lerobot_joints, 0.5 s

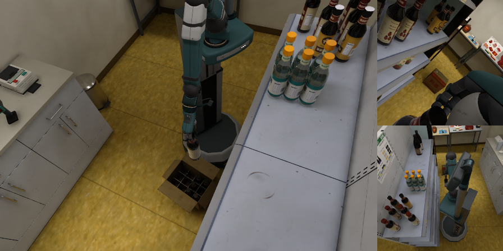R joints 51 35 126 -18 0, 378 -373 1114, 0 0 -100, 63 -78 0, 25, tips 16 28 124, 23 68 126, 4 67 125. Torso joints 909. Base. Camera 900 -599 2104, -49 21 -85, 53 84 -10
{"j1.pos": 51.3, "j2.pos": 35.5, "j3.pos": 125.8, "j4.pos": -18.0, "j5.pos": -0.2, "grip.pos": 26, "thumb_x.pos": 16.1, "thumb_y.pos": 27.5, "thumb_z.pos": 124.1, "index_x.pos": 22.8, "index_y.pos": 67.6, "index_z.pos": 125.5, "middle_x.pos": 4.4, "middle_y.pos": 66.5, "middle_z.pos": 125.1, "t1.pos": 908.8, "forward.pos": 0.0, "left.pos": 0.0, "turn_left.pos": 0.0}

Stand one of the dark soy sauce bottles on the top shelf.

{"j1.pos": 49.9, "j2.pos": 28.3, "j3.pos": 126.4, "j4.pos": -11.7, "j5.pos": 0.0, "grip.pos": 10, "thumb_x.pos": 19.8, "thumb_y.pos": 56.7, "thumb_z.pos": 113.0, "index_x.pos": 20.5, "index_y.pos": 45.2, "index_z.pos": 117.5, "middle_x.pos": 4.3, "middle_y.pos": 57.4, "middle_z.pos": 121.7, "t1.pos": 909.2, "forward.pos": 0.0, "left.pos": 0.0, "turn_left.pos": 0.0}
